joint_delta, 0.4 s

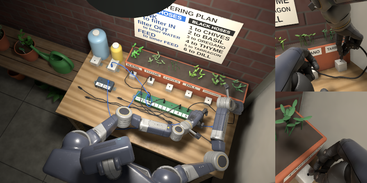R joints 41 72 -68 50 30 -74 83, 676 -452 938, 22 11 -97, 34 -94 -3, 0, tips 14 39 124, 23 55 125, 6 49 124, -10 41 61, -21 40 55. L joints -27 64 -77 56 -6 -53 114, 530 -325 962, 34 -57 -74, -91 0 -42, 26, tips 16 -19 106, 16 -75 108, 6 -44 74, -10 -40 66, -21 -39 60. Torso joints 587. Base. Camera -50 -156 2372, 39 17 -91, 37 -93 -2

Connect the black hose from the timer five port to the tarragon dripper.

R496494499492496508503500t501505498i500498500m500499499r500500500l500500500 L500500500499500501500501t500500500i500500500m500500500r500500500l500500500 B500500500
